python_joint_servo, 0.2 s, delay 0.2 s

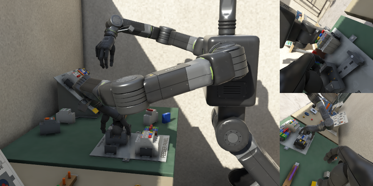R joints 107 43 -91 79 124 -74 -44, 521 -165 284, 0 0 -100, 18 98 0, 52, tips 15 13 124, 24 80 126, 6 80 125, -10 40 66, -21 39 60. L joints 76 31 -84 79 115 -97 -135, 416 112 54, 2 -31 -95, 100 3 1, 59, tips 12 2 124, 14 -99 124, 6 -45 63, -10 -43 56, -22 -41 51. Torso joints 296. Base. Camera 160 1099 458, 16 -96 -23, -99 -16 1
right.servo_j([1.868, 0.751, -1.589, 1.379, 2.172, -1.284, -0.774])
right.gripper.move(0.052)
right.move_thumb(0.015, 0.013, 0.124)
right.move_index(0.024, 0.080, 0.126)
right.move_middle(0.006, 0.080, 0.125)
right.move_ring(-0.010, 0.040, 0.066)
right.move_little(-0.021, 0.039, 0.060)
left.servo_j([1.333, 0.536, -1.474, 1.387, 2.013, -1.695, -2.362])
left.gripper.move(0.059)
left.move_thumb(0.012, 0.002, 0.124)
left.move_index(0.014, -0.099, 0.124)
left.move_middle(0.006, -0.045, 0.063)
left.move_ring(-0.010, -0.043, 0.056)
left.move_little(-0.022, -0.041, 0.051)
torso.move(0.296)
base.move(0.000, 0.000, 0.000)

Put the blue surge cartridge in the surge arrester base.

right.servo_j([1.868, 0.752, -1.589, 1.381, 2.172, -1.283, -0.774])
left.servo_j([1.415, 0.535, -1.454, 1.526, 2.087, -1.647, -2.116])
left.gripper.move(0.063)
left.move_thumb(0.015, 0.006, 0.124)
left.move_index(0.015, -0.101, 0.125)
left.move_middle(0.006, -0.043, 0.073)
left.move_ring(-0.010, -0.041, 0.064)
left.move_little(-0.022, -0.040, 0.056)
